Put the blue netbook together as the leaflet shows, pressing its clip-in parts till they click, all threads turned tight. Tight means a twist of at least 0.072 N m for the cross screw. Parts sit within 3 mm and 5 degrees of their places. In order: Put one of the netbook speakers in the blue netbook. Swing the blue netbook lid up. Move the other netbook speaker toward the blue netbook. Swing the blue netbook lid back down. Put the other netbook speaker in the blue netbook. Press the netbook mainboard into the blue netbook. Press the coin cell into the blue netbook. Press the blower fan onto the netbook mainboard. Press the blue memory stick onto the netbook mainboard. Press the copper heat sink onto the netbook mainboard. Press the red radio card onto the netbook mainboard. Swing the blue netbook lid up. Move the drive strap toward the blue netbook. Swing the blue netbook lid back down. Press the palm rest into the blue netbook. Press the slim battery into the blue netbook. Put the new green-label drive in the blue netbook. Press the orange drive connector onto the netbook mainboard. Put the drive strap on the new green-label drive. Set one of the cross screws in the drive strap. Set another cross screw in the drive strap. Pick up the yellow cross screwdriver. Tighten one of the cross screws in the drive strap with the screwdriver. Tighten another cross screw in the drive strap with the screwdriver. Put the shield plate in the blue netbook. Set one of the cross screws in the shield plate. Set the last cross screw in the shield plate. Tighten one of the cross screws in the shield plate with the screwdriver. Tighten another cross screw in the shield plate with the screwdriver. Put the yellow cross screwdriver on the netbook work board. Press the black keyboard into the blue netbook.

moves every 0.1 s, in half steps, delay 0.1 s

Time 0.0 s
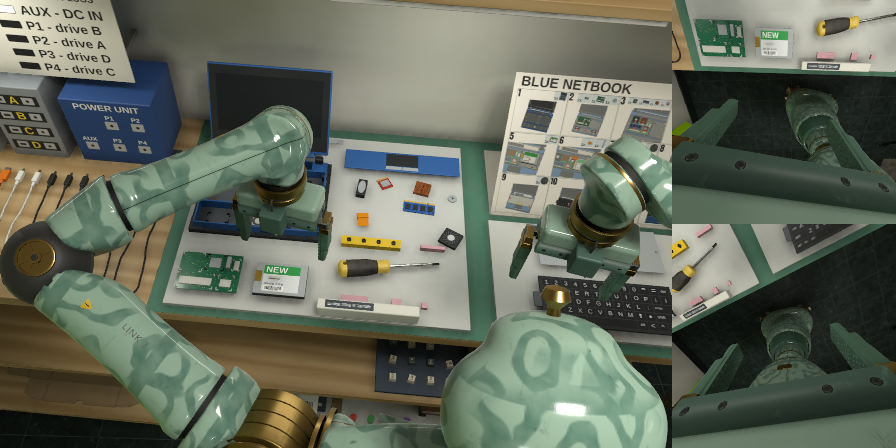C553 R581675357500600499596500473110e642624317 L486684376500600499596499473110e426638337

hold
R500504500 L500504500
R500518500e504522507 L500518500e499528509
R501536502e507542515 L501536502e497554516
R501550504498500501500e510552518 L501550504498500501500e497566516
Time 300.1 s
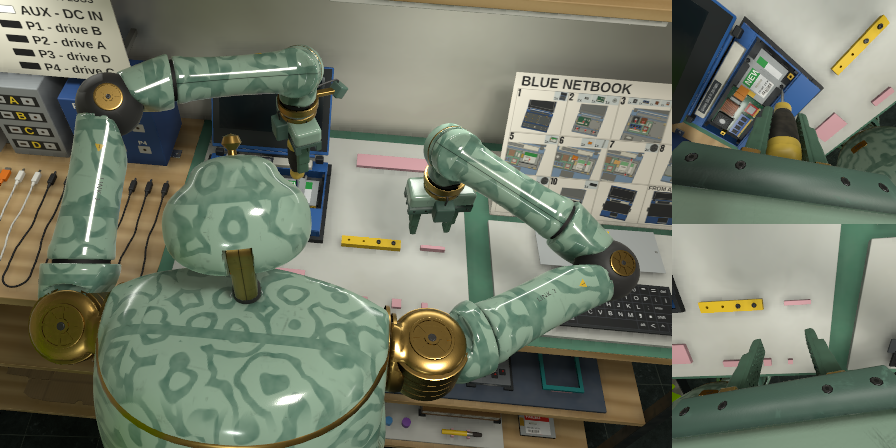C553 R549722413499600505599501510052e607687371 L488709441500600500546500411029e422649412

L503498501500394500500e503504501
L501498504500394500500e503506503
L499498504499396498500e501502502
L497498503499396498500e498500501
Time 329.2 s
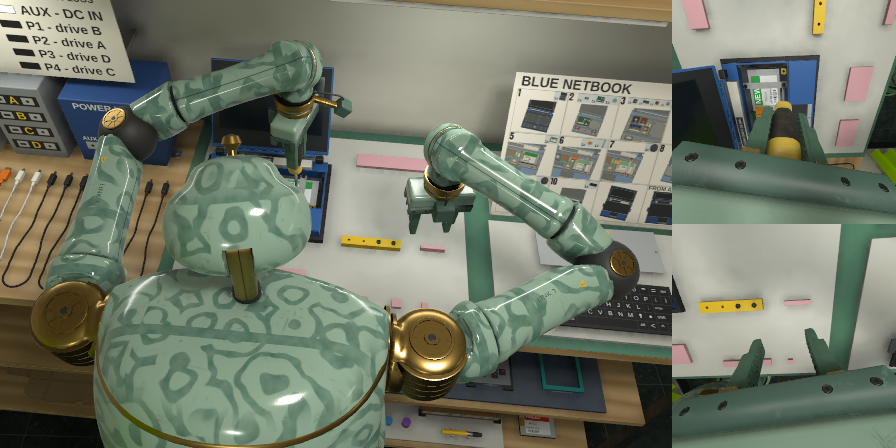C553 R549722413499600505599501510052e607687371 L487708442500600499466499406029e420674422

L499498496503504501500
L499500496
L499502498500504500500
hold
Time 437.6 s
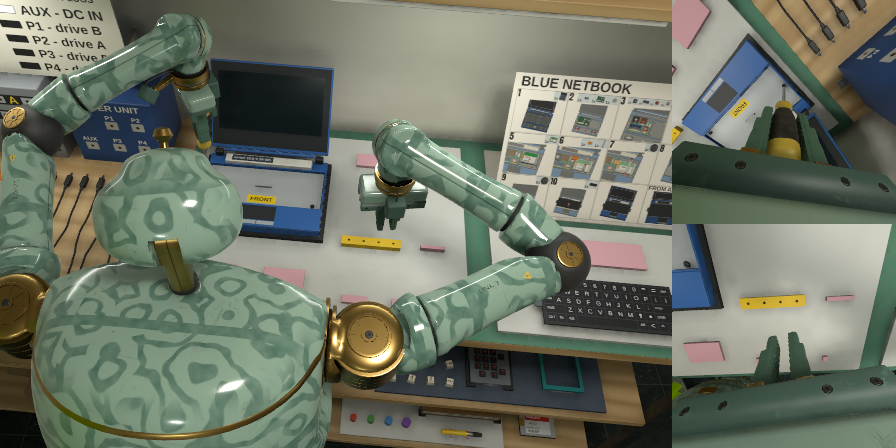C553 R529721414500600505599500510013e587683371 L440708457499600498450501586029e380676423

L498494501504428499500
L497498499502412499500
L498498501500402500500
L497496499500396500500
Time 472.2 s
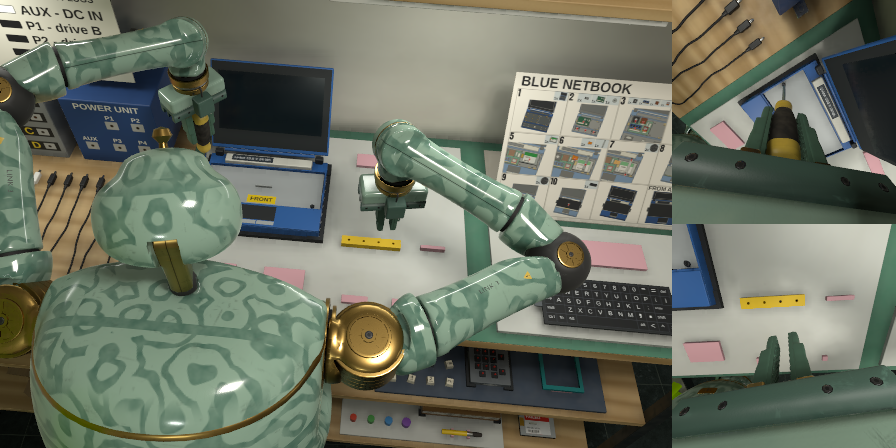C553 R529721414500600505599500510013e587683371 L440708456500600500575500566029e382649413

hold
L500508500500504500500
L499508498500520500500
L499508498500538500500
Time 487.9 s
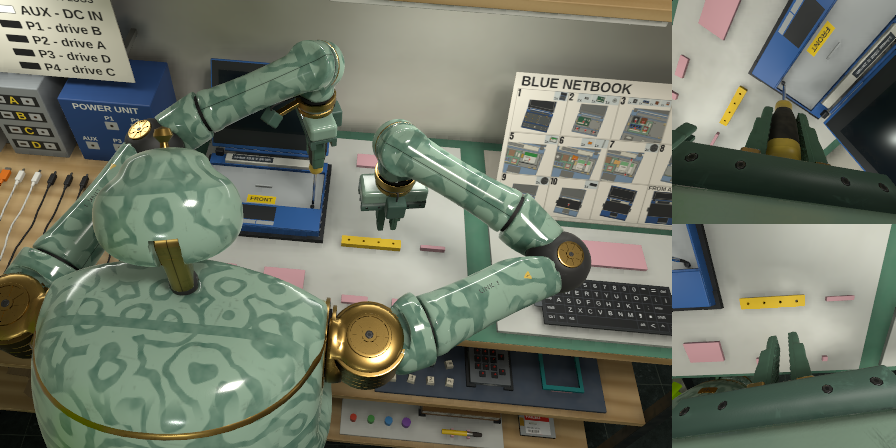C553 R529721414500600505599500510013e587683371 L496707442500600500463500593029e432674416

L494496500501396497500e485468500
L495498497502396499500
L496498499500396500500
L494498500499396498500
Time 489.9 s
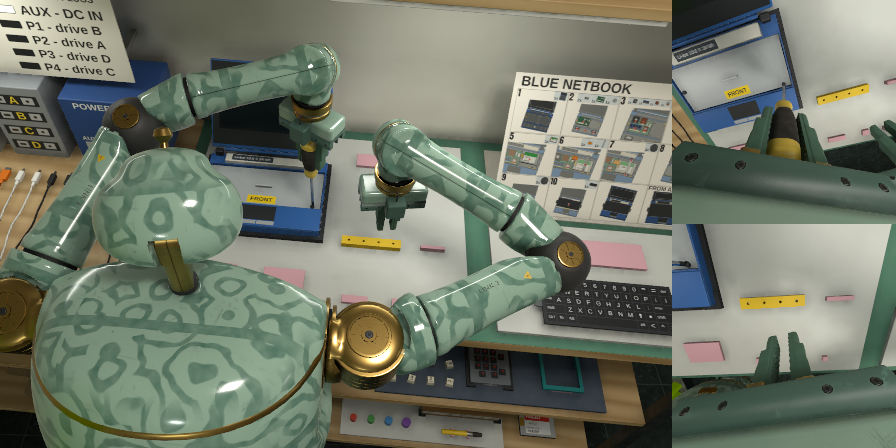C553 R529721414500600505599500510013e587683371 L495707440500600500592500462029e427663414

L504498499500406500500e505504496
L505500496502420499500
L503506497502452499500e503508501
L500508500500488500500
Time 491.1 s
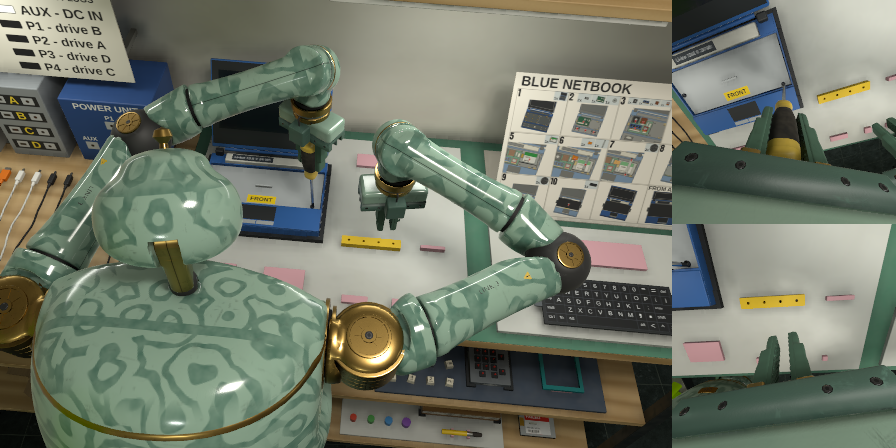C553 R529721414500600505599500510013e587683371 L494708439500600500568500426029e427673417

L495508506503610501500
L497506505503610501500e503516503
L499502504501610502500e499502498
L499502504501610502500e501498497
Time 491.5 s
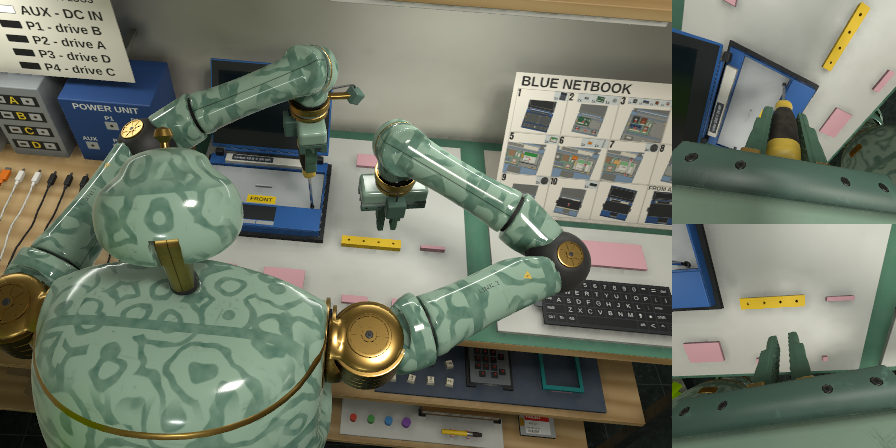C553 R529721414500600505599500510013e587683371 L493708440500600500505500400029e428677418

L500502506501610502500e506502498
L500502506501610502500e504502499
L502502506501610502500e505502496
L503502503503608501500e508502498
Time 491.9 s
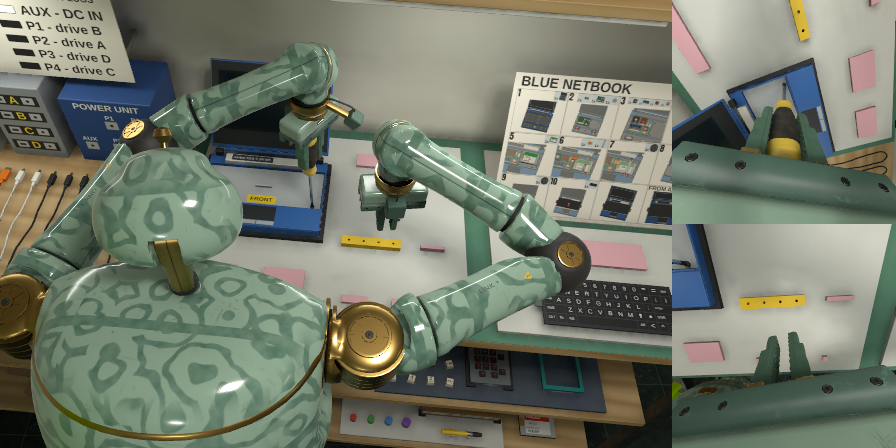C553 R529721414500600505599500510013e587683371 L494708442501600499425500434029e429677417

L503502503503610501500e508500498
L505502503503610501500e505500496
L505502503503610501500e505500496
L503502503502608499500e506502500
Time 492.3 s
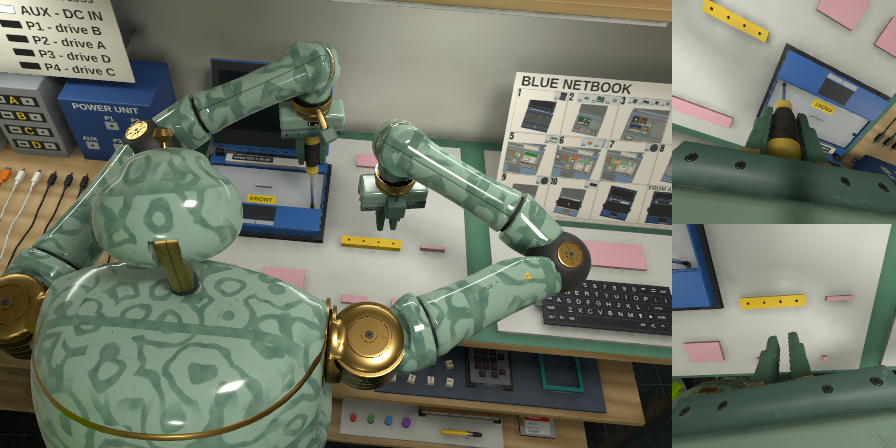C553 R529721414500600505599500510013e587683371 L495708442500600499400500508029e431676416

L504502501502608499500e506502500
L504502501502610499500e504502499
L503502497504610499500e501502502
L503502497504608499500e499504503
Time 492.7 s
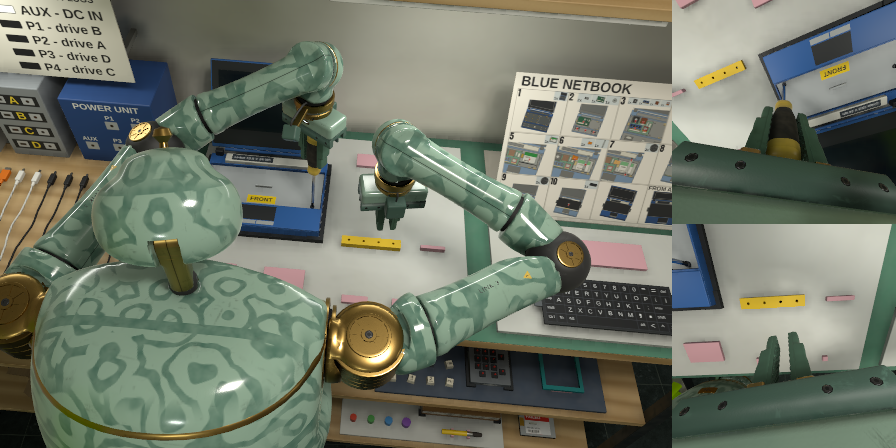C553 R529721414500600505599500510013e587682371 L495708442500600499436501577029e432676416

L504502499502598499500e503500501
L504502499502582499500
L504502499502550499500
hold
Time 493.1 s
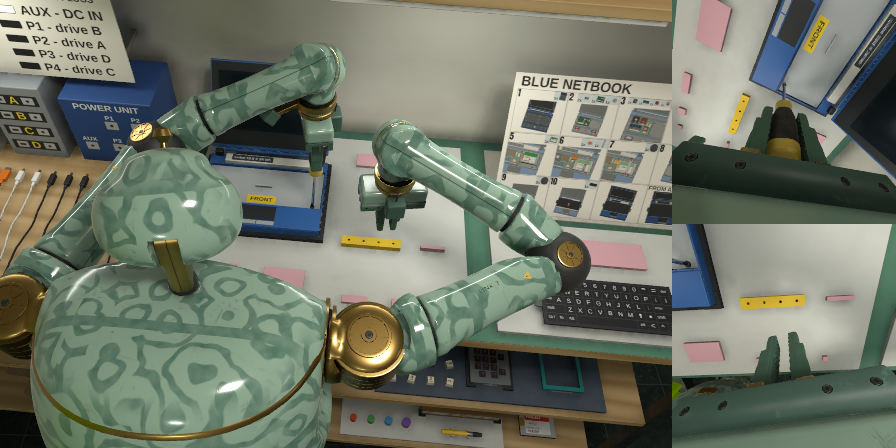C553 R529721414500600505599500510013e587683371 L496708441499600499491501600029e432677416

hold
hold
L501496502501486497500
L500492500503466497500
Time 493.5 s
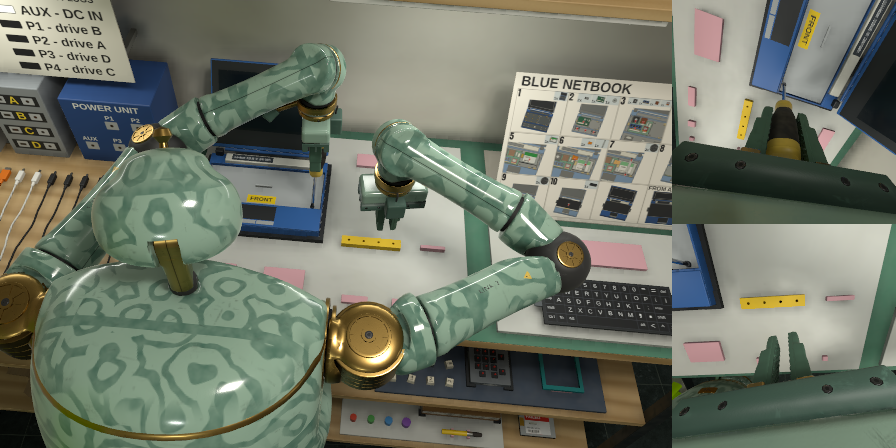C553 R529721414500600505599500510013e587683371 L496708441499600499498501600029e433677416

L499490503503446497500
L497492505501428497500
L499496504500412500500
L499498503500402500500
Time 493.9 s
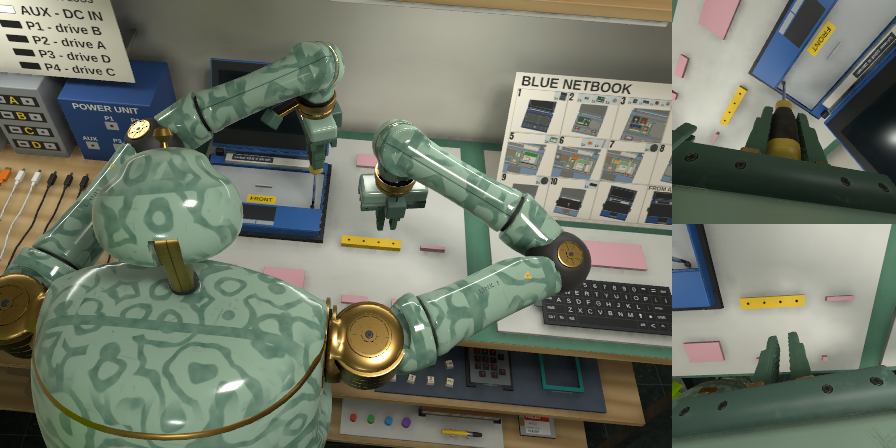C553 R529721414500600505599500510013e587683371 L496707442500600500455500589029e431673415

L497498499502398499500
L491498499501396497500e484468501
L490498501499396498500e487468498
L492498500499394498500e492470496
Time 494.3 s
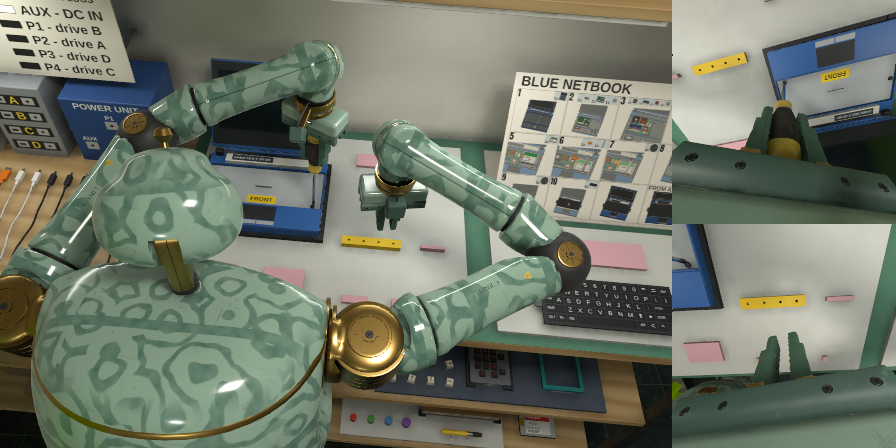C553 R529721414500600505599500510013e587683371 L495707442500600501410500543029e429668415

L497498499500394500500e496482493
L497498497500396500500
L494498495499396498500e490492501
L492498496499396498500e494500506
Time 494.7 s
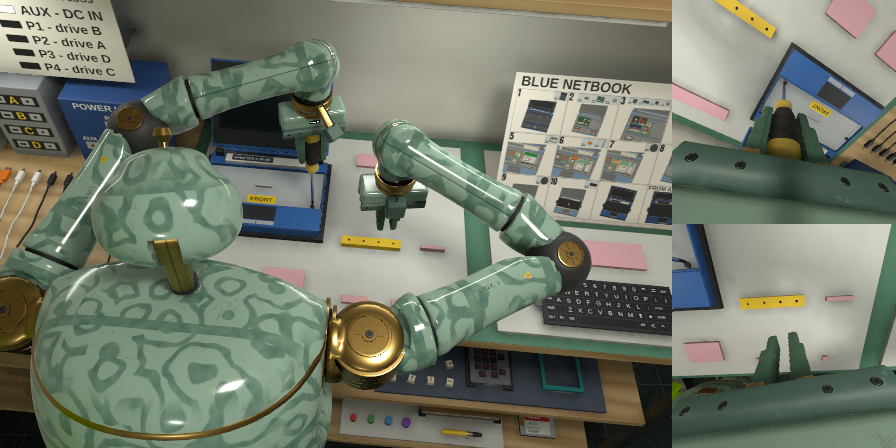C553 R529721414500600505599500510013e587682371 L494707442500600500405500467029e428664414

L496498495500394500500e494504502
L498498492500394500500
L500498492500394500500e497490497
L498498494499396498500e499496503
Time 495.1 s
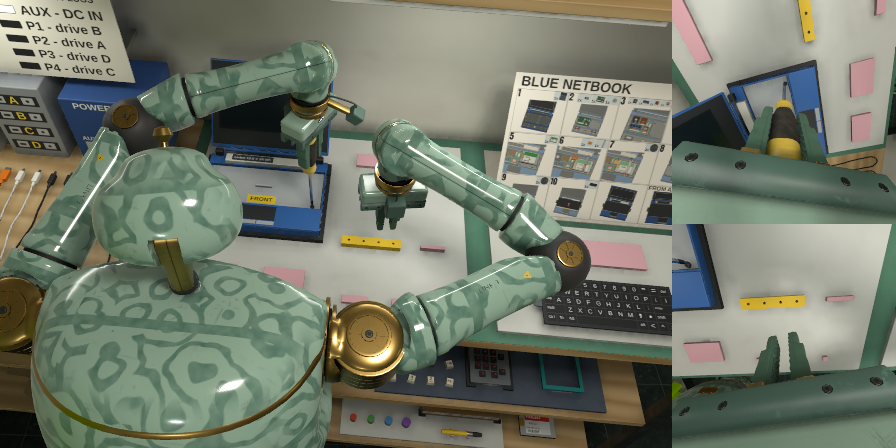C553 R529721414500600505599500510013e587683371 L493707441500600500455500411029e426663415

L500498494499396498500e497502503
L500498494499394498500e501498502
L504498492500394500500e504498499
L505498494500394500500e504500499
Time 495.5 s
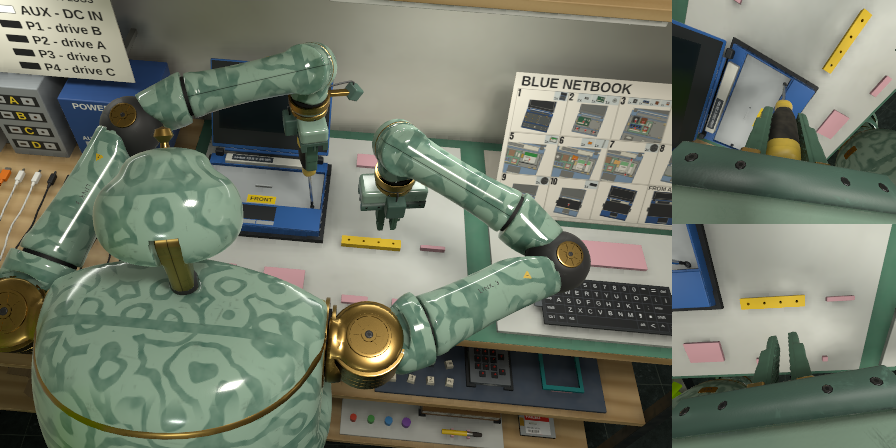C553 R529721414500600505599500510013e587683371 L493707440500600500539500408029e426662414

L503498495499396498500e504500501
L503500497499396498500e503502501
L504498499499394498500e506500500
L508498498500398500500e508500498
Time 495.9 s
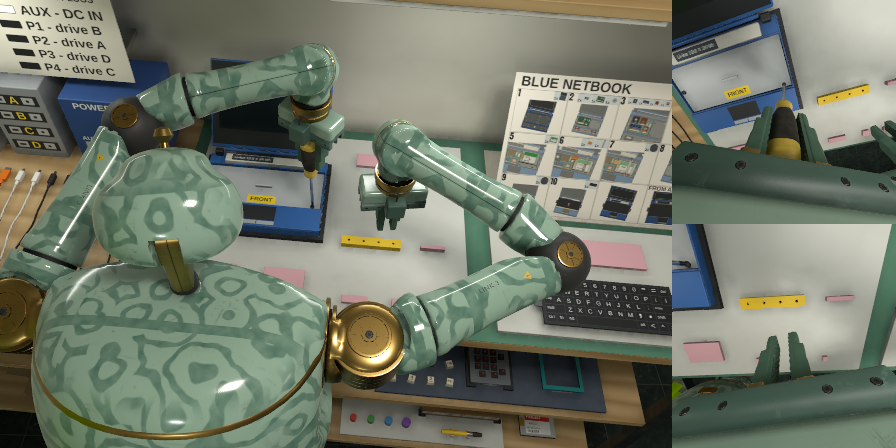C553 R529721414500600505599500510013e587683371 L494707440500600500592500462029e427662414

L506498498500406500500e508502498
L504500501500420500500e502506499
Re500502500 L502504499502452499500e499512504
L499508496502490499500
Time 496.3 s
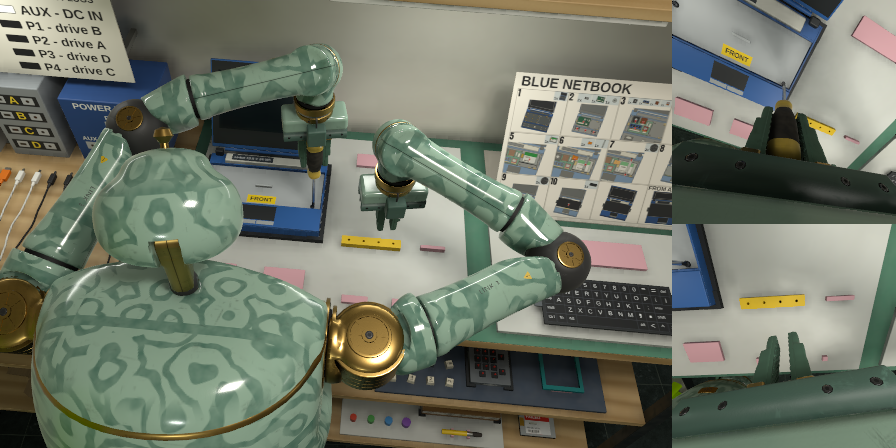C553 R529721414500600505599500510013e587683371 L495708440500600500597500524029e428664414

L497508497500532500500
L495508497498566501500
L496508499497588503500
L494508502497602503500
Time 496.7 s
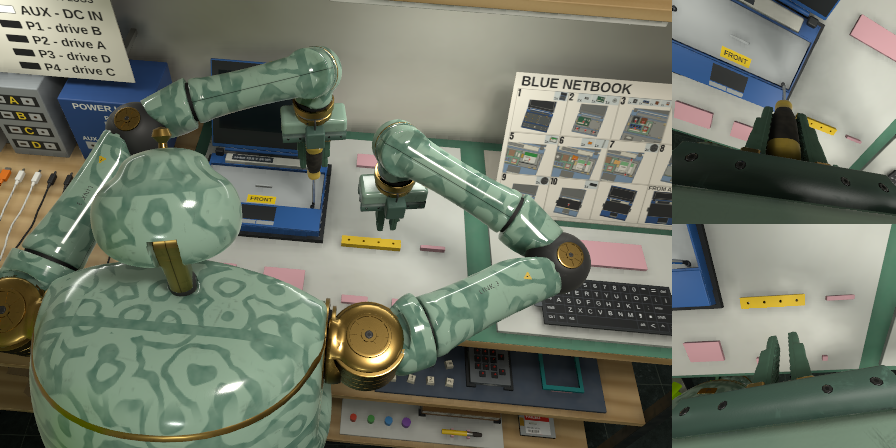C553 R529721414500600505599500510013e587683371 L495708439501600501600500496029e427667416

L494508502499610503500
L492508500501610502500
L492508502501610502500
L494508506499610503500
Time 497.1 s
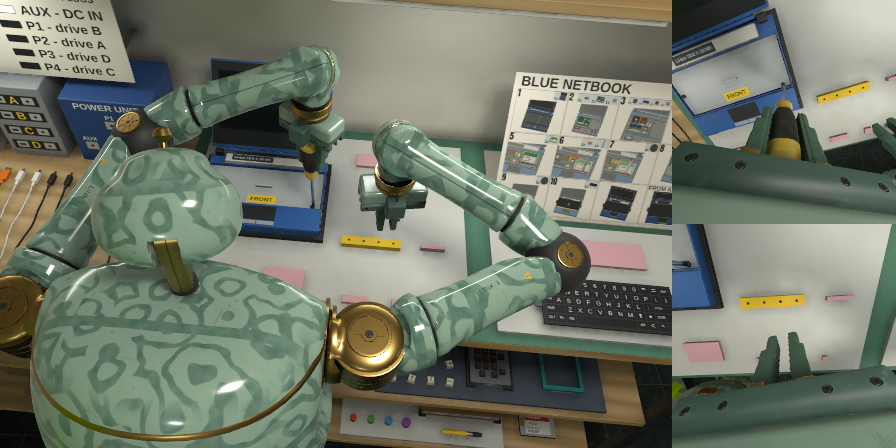C553 R529721414500600505599500510013e587683371 L494708439501600501575500434029e427672417

L495508506501612504500
L498508507501612502500e503514501
L499502504501610502500e497502499
L499502504501610502500e499500498
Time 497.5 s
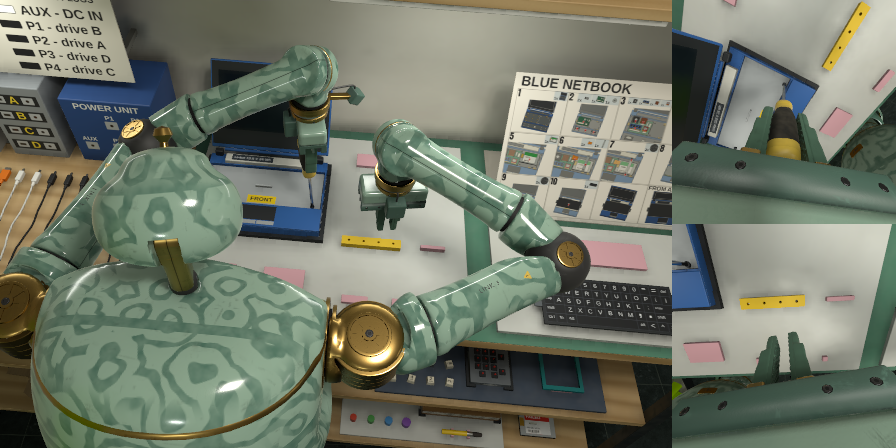C553 R529721414500600505599500510013e587683371 L493708440500600500505500400029e428677418

L502502506501610502500e503504497
L502502506501610502500e503504497
L501502504503610501500e502502499
L501502504502610499500e504502501
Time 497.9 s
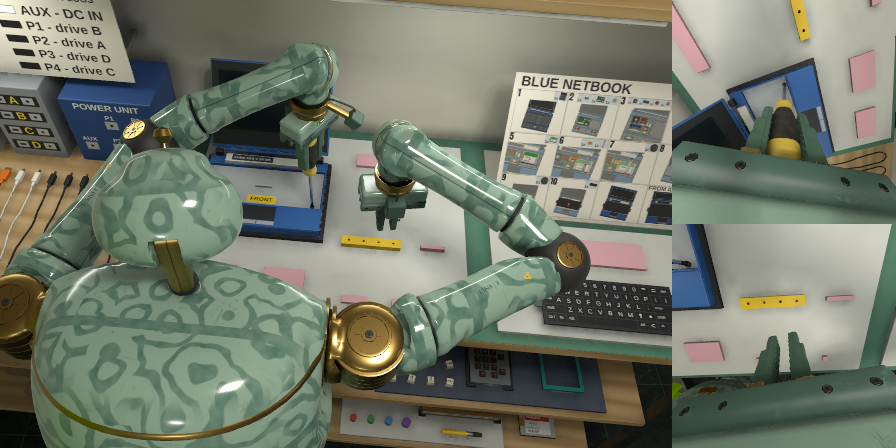C553 R529721414500600505599500510013e587683371 L494708441500600500432500427029e429677418

L502502506500610500500e506502498
L506502505501610502500e506498494
L507502502503610501500e507500496
L506502498504610501500e504500499
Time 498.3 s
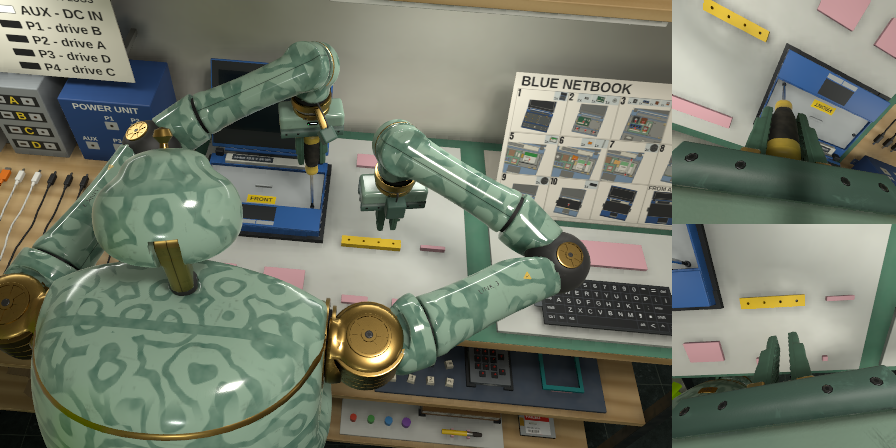C553 R529721414500600505599500510013e587683372 L494708442500600499400500497029e430676417

L504502501502610499500e501504497
L504502499502610499500e504504501
L504502499502610499500e503504501
L504502499502606499500e498502501
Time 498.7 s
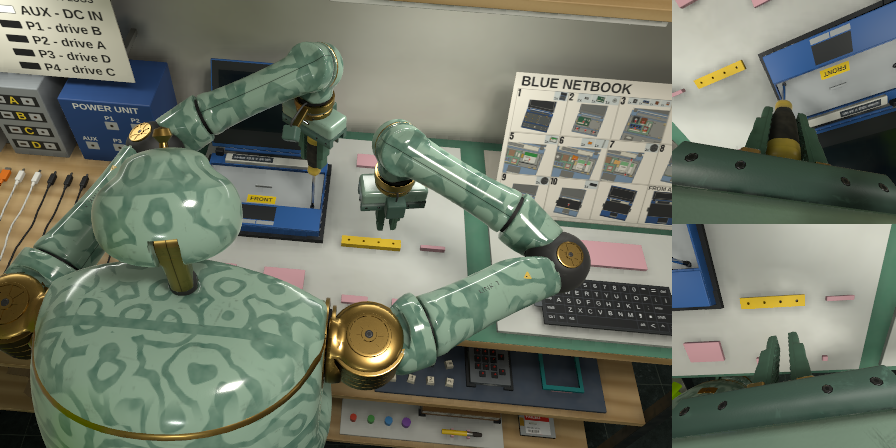C553 R529721414500600505599500510013e587683371 L495708442500600499429500570029e432677416

L503502497502598499500e499500503
L503502497502582499500
L504502499502550499500
hold
